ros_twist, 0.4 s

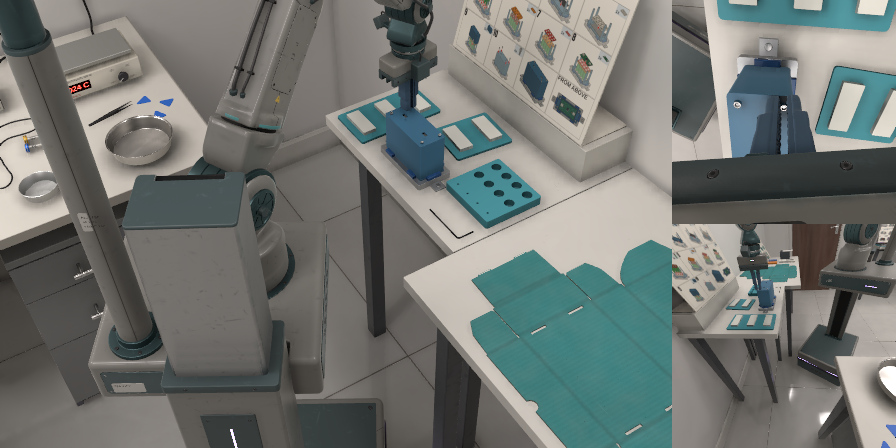R 497 -284 913, 1 0 -100, 64 -77 1, 5. Base. Camera -835 -232 1899, 71 6 -70, 2 -100 -6

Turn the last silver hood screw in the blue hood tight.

twist: {linear: {x: 0.000, y: 0.000, z: 0.000}, angular: {x: 0.01, y: -0.01, z: -1.59}}
gripper: {position: 0.003}
cmd_vel: {linear: {x: 0.000, y: 0.000}, angular: {z: 0.000}}
